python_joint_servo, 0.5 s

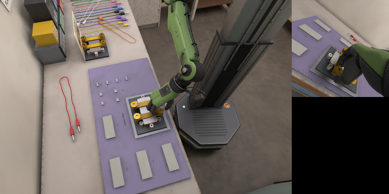R joints -28 41 105 -74 96, 278 -459 74, -1 2 -100, 25 -97 -2, 36, tips 15 21 125, 23 72 126, 7 72 126, -10 40 66. Torso joints 921. Base. Camera 602 -534 728, -51 2 -86, 3 100 1
arm.servo_j([-0.489, 0.720, 1.827, -1.296, 1.678])
arm.gripper.move(0.036)
arm.move_thumb(0.015, 0.021, 0.125)
arm.move_index(0.023, 0.072, 0.126)
arm.move_middle(0.007, 0.072, 0.126)
arm.move_ring(-0.010, 0.040, 0.066)
torso.move(0.921)
base.move(0.000, 0.000, 0.000)

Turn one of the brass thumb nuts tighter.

arm.servo_j([-0.625, 0.815, 1.818, -0.938, 1.479])
arm.move_thumb(0.014, 0.021, 0.125)
arm.move_index(0.024, 0.072, 0.126)
